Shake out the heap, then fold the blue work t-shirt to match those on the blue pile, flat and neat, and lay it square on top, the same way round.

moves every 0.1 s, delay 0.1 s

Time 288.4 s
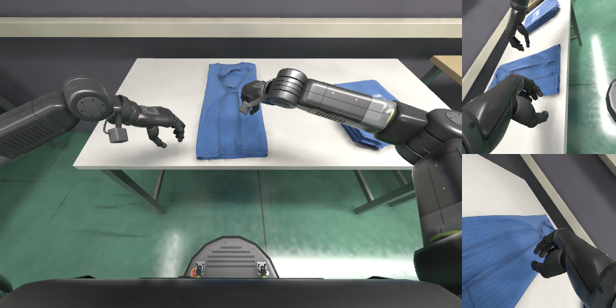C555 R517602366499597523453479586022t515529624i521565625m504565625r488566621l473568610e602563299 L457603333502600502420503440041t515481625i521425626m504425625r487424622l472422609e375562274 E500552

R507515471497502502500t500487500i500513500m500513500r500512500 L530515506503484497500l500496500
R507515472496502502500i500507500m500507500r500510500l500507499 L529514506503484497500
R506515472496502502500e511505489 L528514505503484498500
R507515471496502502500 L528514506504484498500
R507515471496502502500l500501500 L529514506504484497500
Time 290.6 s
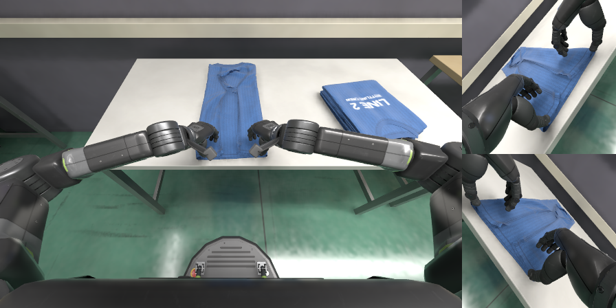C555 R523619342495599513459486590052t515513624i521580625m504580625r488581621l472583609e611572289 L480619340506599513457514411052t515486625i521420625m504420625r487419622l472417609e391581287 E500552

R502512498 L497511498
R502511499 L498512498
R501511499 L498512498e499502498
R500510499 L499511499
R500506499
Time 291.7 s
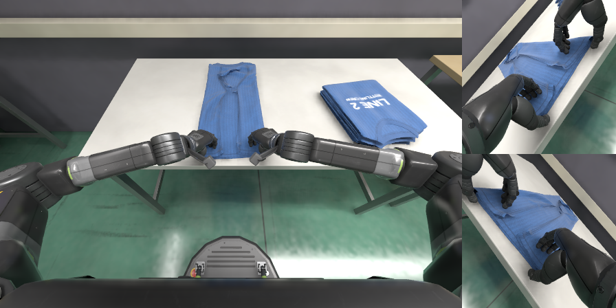C555 R524627342495599512459487590045t515516624i521576625m504576625r488577622l472578609e611576288 L479627339506599512457514411044t515483625i521423625m504424625r487423622l472421609e391583285 E500552

R499500502t500504500i500495500m500495500r500495500l500494500 L501500502t500495500i500505500m500505500r500506500l500505500
R499500502t500504500i500495500m500495500r500495500l500494500 L501500502i500505500m500505500r500506500l500505500
R499500502t500504500i500496500m500495500r500495500l500495500e499497502 L501500502t500496500i500505500m500505500r500506500l500505500
R498500502t500505500i500496500m500495500r500495500l500495500 L501500502t500495500i500505500m500505500r500506500l500505500
Rt500505500i500496500m500495500r500495500l500495500 L501500502t500495500i500505500m500505500r500506500l500505500
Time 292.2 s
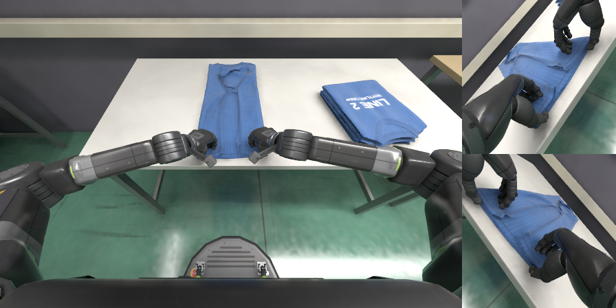C555 R523627343495599512459486590033t515521624i521569625m504569625r488570622l472570609e610575289 L480627341506599513457514411031t515478625i521431626m504431625r487432622l472429609e392583286 E500552

R499500501t500505500i500496500m500495500r500495500l500495500 L501500501t500495500i500505500m500505500r500506500l500505500
R499500502t500505500i500495500m500495500r500495500l500495500 L501500502t500495500i500506500m500505500r500506500l500505500
R499500502t500505500i500495500m500495500r500495500l500495500 L501500502t500494500i500506500m500505500r500506500l500505500
R499500502t500506500i500495500m500495500r500495500l500495500 L501500502t500494500i500506500m500505500r500506500l500505500
R499500502t500506500i500495500m500495500r500495500l500495500 L501500502t500494500i500506500m500506500r500506500l500505500
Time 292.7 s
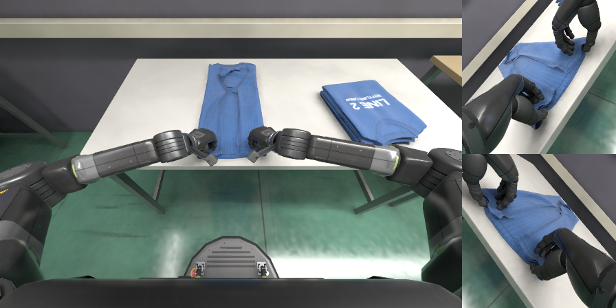C555 R523627344495599512459487590019t515528625i521562625m504561625r488562622l472561609e610575289 L480627342506599513457514411016t515470625i521439626m504439626r487442622l472437609e392584286 E500552

R499500502t500506500i500495500m500495500r500495500l501495500 L501500502t500494500i500506500m500506500r500506500l500505500
R499500502t500506500i500495500m500495500r500495500l501495500 Lt500494500i500507500m500506500r500506499l500505500
R499500502t500506500i500495500m500495500r500495500l500495500 L501501501t500493499i500507499m500506499r500506499l501505500
R499500502t500506500i500494500m500494500r500495500l500495500 L501501501t499492499i500508498m500507499r500506500l501505500
Rt499507500i500494500m500494500r500495500l500495500 L500501501t499492499i500507498m500507499l500505500
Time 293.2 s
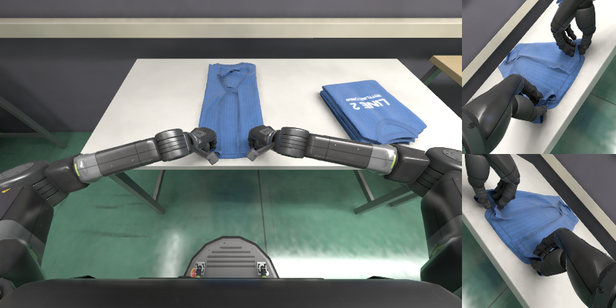C555 R522627345495599513459486590004t516535625i521555626m504554626r488554622l472553609e609575290 L481627343506599513457514411002t516464625i521448626m504446626r487451622l473445609e393584287 E500552

Rt499507499i500494499m500494499r500495500l500495500 Lt499497499m500507499l500505500
R500501500t499509499i500493498m500494499r500495500 Lt500487496i499506498m501504498l500505500
Rt500514496i499492498m500496498 Lt502470488i498514494m501508495
Rt502531487i498484493m501492495 Lt504457477i497522489m502512493
Rt505545476i497475488m502487493 L500501499t505454474i496524488m502514493
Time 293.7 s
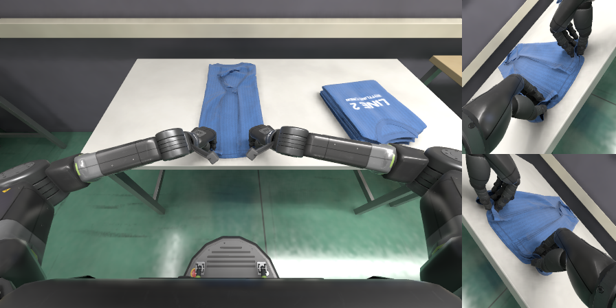C555 R522627346495599513459486590000t515536626i521551626m503552626r487548622l472549609e609575290 L481627343506599513457514411000t517463625i522449626m505448626r487453622l472451609e393584287 E500552

Rt506548472i497474487m502485492
Li496526487
R501500499 Lt504457474i496529485m503510494
R501496499 L500496499
R501490499t506548472 L499490499
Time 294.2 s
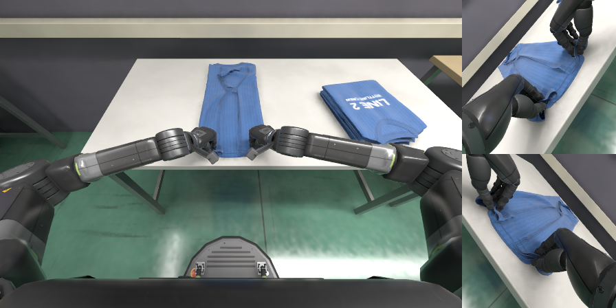C555 R522627346495599513459486590000t515537626i521551626m502552626r487548622l472549609e609575290 L481627343506599513457514411000t517459625i522446627m504453624r487453622l472451609e393583287 E500552

R501486499 L499486499m502511494
R500485499 L499485499
R500485499 L499484499
R501484499 L499484499
R501485499 L500485499
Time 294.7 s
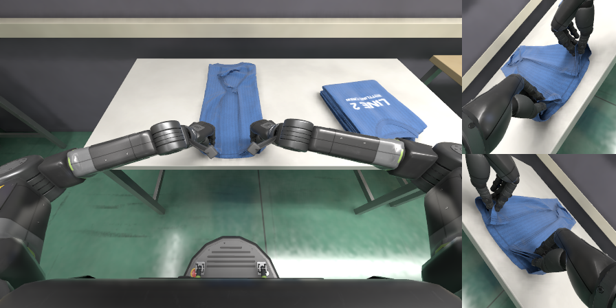C555 R522619345495599513459486590000t515537626i521551626m502552627r487548622l472549609e610572290 L481619343506599513457514411000t517459625i522446627m503454624r487453622l472451609e392580288 E500552

R501485499 L499486499
R500485499 L499485499
R500486499 L499486499
R500491499 L500491499
hold
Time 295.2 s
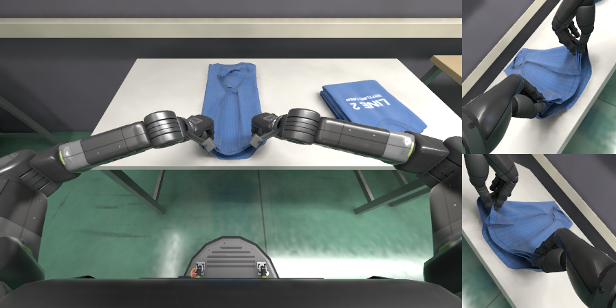C555 R523613345495599513459486590000t515537626i521551626m502552627r487548622l472549609e610569291 L480613343506599513457514411000t517459625i522446627m503454624r487453622l472451609e392578289 E500552

hold
R500499499
Re501496501
hold
R500501499 L500501499
R500509498 L499508498
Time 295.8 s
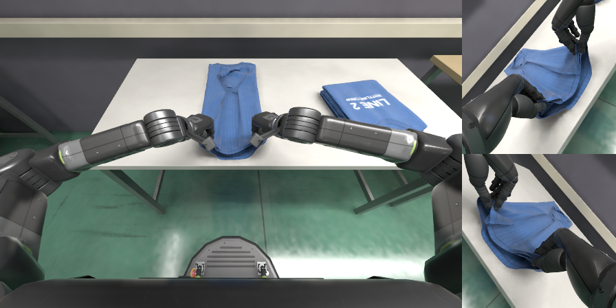C555 R523613345495599513459486590000t515537626i521551626m502552627r487548622l472549609e611568291 L480613343506599513457514411000t517459625i522446627m503454624r487453622l472451609e392578289 E500552

R500516497 L499516497
R500519497 L499519497e498506495
R500518496 L499519496
R500516492 L499515493
R500511488 L499511489
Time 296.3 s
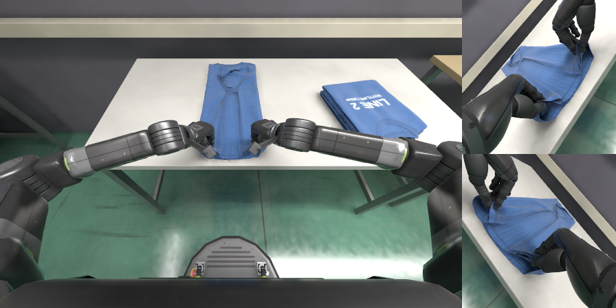C555 R523622344495599513459486590000t515537626i521551626m502552627r487548622l472549609e610573289 L480622342506599513457514411000t517459625i522446627m503454624r487453622l472451609e391581287 E500552

R500505484 L499505485
R500502480 L499502481
R500501479 L499501481
R501501479 L499501480
R500501479 L499501481
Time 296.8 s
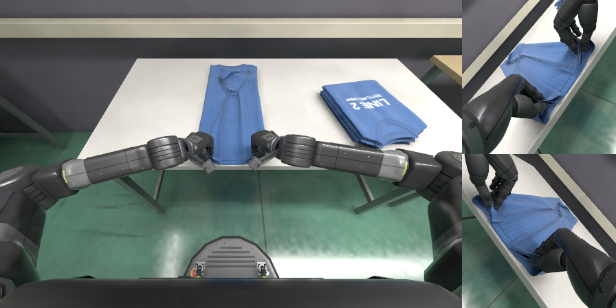C555 R523625335495599513459486590000t515537626i521551626m502552627r487548622l472549609e613576286 L479625333506599513457514411000t517459625i522446627m503454624r487453622l472451609e389584283 E500552

R500501479e504501496 L499501480
R500501479 L499501480
R500500481 L499500483
R500500488 L500500490
hold
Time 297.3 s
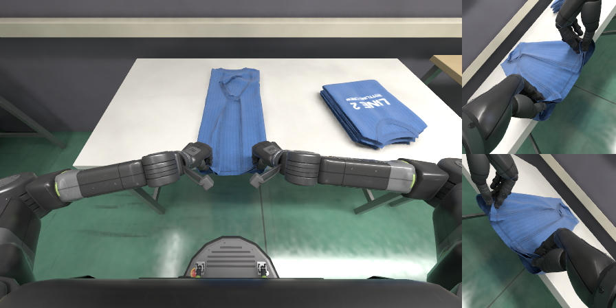C555 R523625325495599513459486590000t515537626i521551626m502552627r487548622l472548609e614577283 L479625324506599513457514411000t517459625i522446627m503454624r487453622l472451609e387585280 E500552

hold
hold
hold
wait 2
R500499498t506546474i497476488m503486492r500501500l500502500 L499498498t504459476i496528486m502508495r500498500l500499500
R501498497t503526488i499493496m502500497r499512502l497510502 L499498497t501479489i498511495m501495499r499487502l497488502
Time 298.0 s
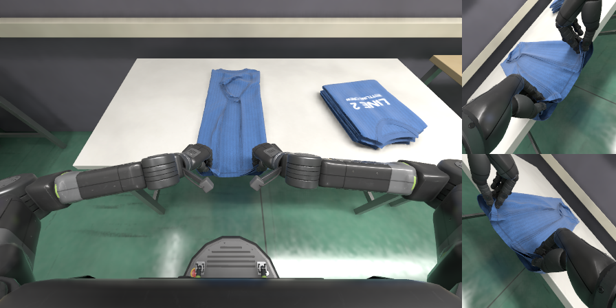C555 R523625324495599513459486590000t515537626i521551626m502552627r487548622l472549609e614577283 L479625324506599513457514411000t517459625i522446627m503454624r487453622l472451609e387585280 E500552

R501498496t500491499i500518501m500521500r498528501l497525503 L498498496t498512500i499483501m500478502r499471502l497474503
R501497496t499471499i500532500m499532499r500534499l500532501 L498498496t497533501i499472499m499469502r498465499l501471501
R502497496t499464500i499528499m500529499 L499498496t498539500i499475498m500467500r501476498l503475498e498496500
R502498497t500477499i499519498m500515499r502512498l502511498 L499498496t499524500i500482498m500480499r502488498
R502499497t500493499i500506499m500504500l502506498 L498497497t500507499i500493499m500492499l501493498
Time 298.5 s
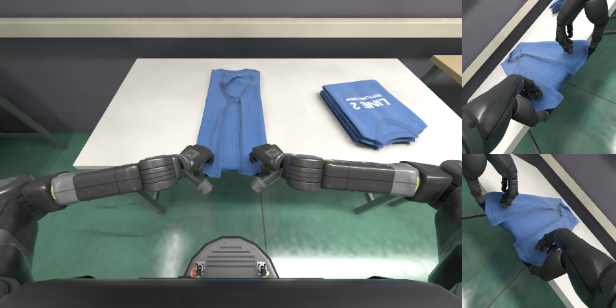C555 R524625323495599513459486590058t515511625i521582626m504585625r487584622l471583611e615577283 L478625322506599513457514411056t515490625i521419626m504418626r486416622l472416611e386584279 E500552

R501498496l501505498 L498498496m500499500
R501497496 L499498496
R501498496 L499498496
R501498496 L499498497l500499500
R501498496 L499498497
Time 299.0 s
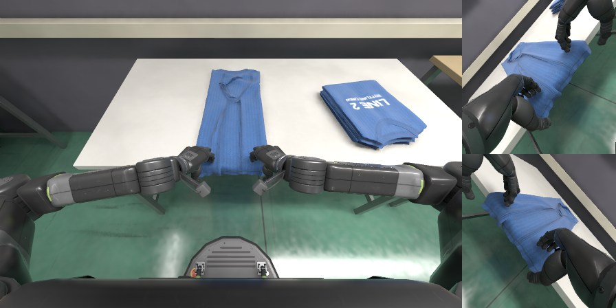C555 R524624321495599513459486590063t515508624i521585625m504586626r488586621l472588609e616577282 L477624320506599513457514411063t515492624i521414625m504414625r488414622l472412609e385584278 E500552

R502498497 L498498496
R502498497 L498498496
R501498496 L499498497
R501498496 L499498497
hold
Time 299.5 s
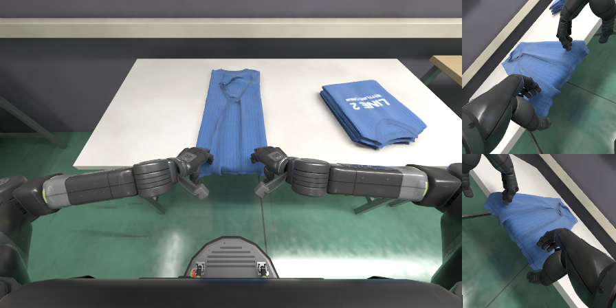C555 R525623319495599513459486590063t515508624i521585625m504586626r488586621l472588609e617576281 L477623319506599513457514411063t515492624i521414625m504414625r488414622l472412609e385584277 E500552

hold
L500499499
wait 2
R500490499 L500490500
R500483499 L500483500
R500487500 L500487500
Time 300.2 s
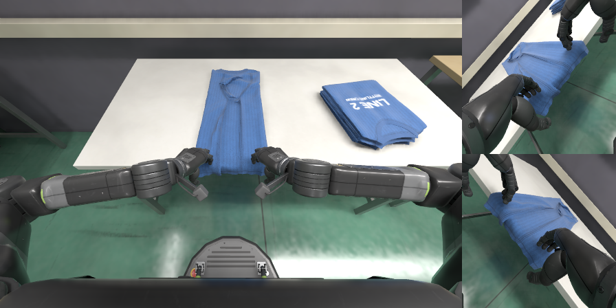C555 R525621319495599513459486590063t515508624i521585625m504586626r488586621l472588609e617575281 L477621318506599513457514411063t515492624i521414625m504414625r488414622l472412609e384582278 E500552

R500495500
hold
hold
hold
B499500500
B491500500
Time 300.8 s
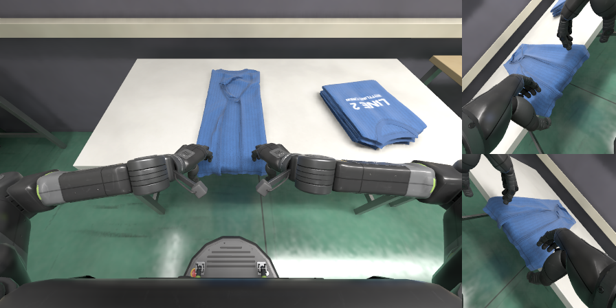C555 R525619319495599513459486590063t515508624i521585625m504586626r488586621l472588609e617574281 L477619318506599513457514411063t515492624i521414625m504414625r488414622l472412609e385582279 E500552

B476500500
B462500500
L500496493 B456500500
B458500500
B468500500
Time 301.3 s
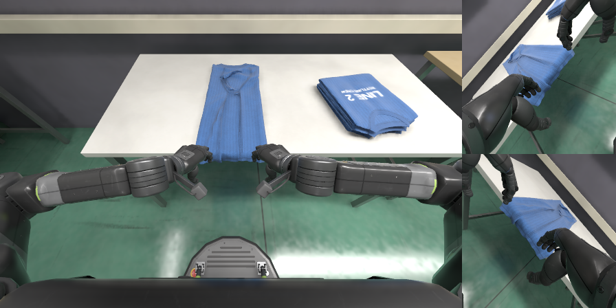C555 R525618319495599513459486590063t515508624i521585625m504586626r488586621l472588609e617574283 L477618318506599513457515411063t515492624i521414625m504414625r488414622l472412609e384582280 E500552

B485500500
hold
hold
hold
hold
